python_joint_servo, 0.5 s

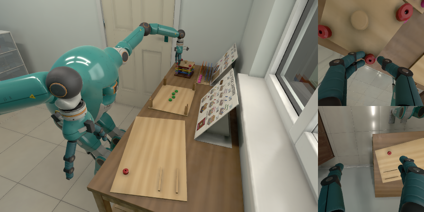R joints 117 122 -67 111 113 -104 -70, 365 -471 251, 0 0 -100, 0 100 0, 126, tips 0 -75 146, 12 74 147, -12 74 147. L joints 38 117 -38 62 -53 77 -96, 384 709 123, 1 0 -100, 43 -90 0, 28, tips 0 23 146, 12 -22 147, -12 -22 146. Torso joints 344. Base. Camera 667 -733 666, -24 78 -57, 95 31 3
right.servo_j([2.034, 2.131, -1.174, 1.930, 1.972, -1.820, -1.221])
right.gripper.move(0.126)
right.move_thumb(0.000, -0.075, 0.146)
right.move_index(0.012, 0.074, 0.147)
right.move_middle(-0.012, 0.074, 0.147)
left.servo_j([0.664, 2.036, -0.661, 1.081, -0.930, 1.347, -1.674])
left.gripper.move(0.028)
left.move_thumb(0.000, 0.023, 0.146)
left.move_index(0.012, -0.022, 0.147)
left.move_middle(-0.012, -0.022, 0.146)
torso.move(0.344)
base.move(0.000, 0.000, 0.000)

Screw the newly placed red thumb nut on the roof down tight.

right.servo_j([2.033, 2.131, -1.175, 1.931, 1.972, -1.819, -1.222])
left.servo_j([0.692, 2.013, -0.658, 1.056, -0.961, 1.372, -0.565])
left.move_thumb(0.000, 0.023, 0.145)
left.move_middle(-0.012, -0.021, 0.146)
